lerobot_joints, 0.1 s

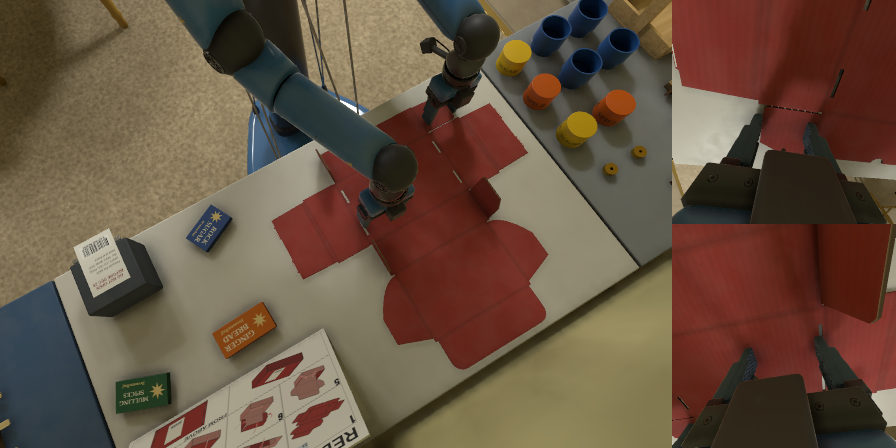R joints -21 16 69 0 -85 24, 496 -55 15, 0 0 -100, -5 -100 0, 80. L joints -2 -10 99 4 -90 0, 369 190 14, 0 -6 -100, -4 -100 6, 57. Torso joints 777. Base. Camera 663 -248 804, -24 12 -96, 53 85 -3
{"right_j1.pos": -21.0, "right_j2.pos": 15.8, "right_j3.pos": 69.1, "right_j4.pos": -0.1, "right_j5.pos": -84.8, "right_j6.pos": 23.9, "right_grip.pos": 85, "left_j1.pos": -2.3, "left_j2.pos": -9.7, "left_j3.pos": 99.0, "left_j4.pos": 3.5, "left_j5.pos": -89.6, "left_j6.pos": -0.3, "left_grip.pos": 61, "t1.pos": 776.5, "forward.pos": 0.0, "left.pos": 0.0, "turn_left.pos": 0.0}

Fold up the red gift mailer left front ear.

{"right_j1.pos": -21.1, "right_j2.pos": 16.2, "right_j3.pos": 66.6, "right_j4.pos": -0.1, "right_j5.pos": -82.9, "right_j6.pos": 23.8, "right_grip.pos": 85, "left_j1.pos": -2.3, "left_j2.pos": -9.5, "left_j3.pos": 101.0, "left_j4.pos": 4.7, "left_j5.pos": -91.8, "left_j6.pos": -0.2, "left_grip.pos": 60, "t1.pos": 775.5, "forward.pos": 0.0, "left.pos": -0.2, "turn_left.pos": 0.0}
